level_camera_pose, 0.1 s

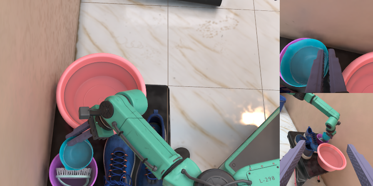R 348 809 644, -66 18 -72, -72 -40 56, 80. L -138 1068 309, -68 71 -18, -28 -2 96, 8. Camera 1558, 4 92 39, 100 -4 0
R587702411434518428428460556080 L465767327432571482472498596008

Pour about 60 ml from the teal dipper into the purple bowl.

R587702411433518428428460556080 L465767327432571482472498596000
